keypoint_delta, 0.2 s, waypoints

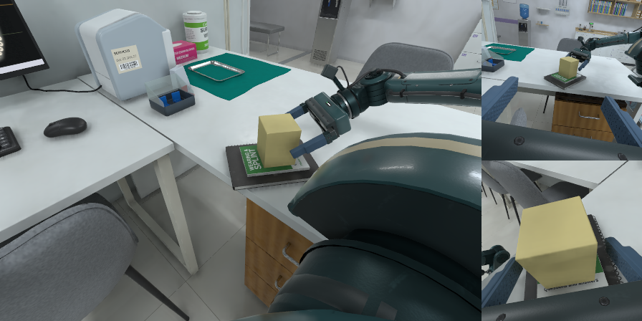R 107 293 435, -86 49 -14, -17 -1 99, 110. L -273 160 79, 64 7 77, 76 11 -64, 110. Camera 1160, 0 64 77, 100 0 0

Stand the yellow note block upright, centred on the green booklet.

R511490502 L500500500
